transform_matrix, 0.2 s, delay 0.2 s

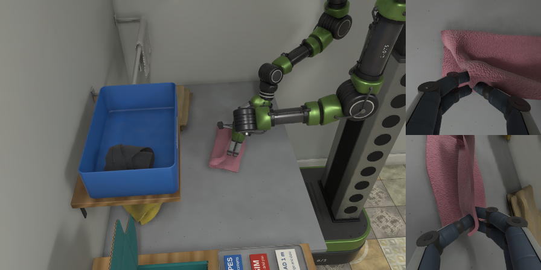R 408 -33 54, 75 21 -62, 66 -27 70, 0, tips 0 -6 141, 12 7 144, -12 6 144. L 451 124 52, 19 -6 -98, -27 -96 0, 0, tips 0 7 142, 12 -10 145, -12 -8 145. Base. Camera 574 1041 1001, -1 -73 -68, -100 4 -3
right matrix: 0.025 0.657 0.754 0.408 0.940 -0.273 0.206 -0.033 0.341 0.703 -0.624 0.054; gripper: 0.000; thumb: 0.000 -0.006 0.141; index: 0.012 0.007 0.144; middle: -0.012 0.006 0.144
left matrix: 0.942 -0.275 0.192 0.451 -0.268 -0.962 -0.059 0.124 0.200 0.004 -0.980 0.052; gripper: 0.000; thumb: 0.000 0.007 0.142; index: 0.012 -0.010 0.145; middle: -0.012 -0.008 0.145
base: 0.000 0.000 0.000

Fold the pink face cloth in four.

right matrix: 0.039 0.676 0.736 0.459 0.940 -0.275 0.203 -0.046 0.339 0.684 -0.646 0.093; thumb: 0.000 0.008 0.133; index: 0.012 -0.003 0.139; middle: -0.012 -0.006 0.138
left matrix: 0.921 -0.274 0.276 0.503 -0.262 -0.962 -0.080 0.110 0.287 0.001 -0.958 0.093; thumb: 0.000 -0.008 0.133; index: 0.012 0.004 0.139; middle: -0.012 0.005 0.138
